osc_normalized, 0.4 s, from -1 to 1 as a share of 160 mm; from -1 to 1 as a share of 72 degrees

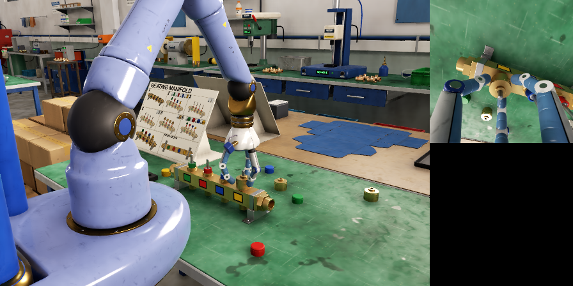R 484 49 99, -1 0 -100, 19 98 0, 42, tips 0 -30 146, 24 14 147, -25 15 147. Base. Camera -257 -576 506, 68 67 -30, 69 -72 -3

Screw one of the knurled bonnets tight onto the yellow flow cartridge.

[0.001, 0.002, -0.003, 0.001, -0.001, 0.550, 0.36, 0.000, 0.000, 0.000, 0.020, 0.013, 0.003, -0.015, 0.004, 0.001, 0.000, 0.000, 0.000]
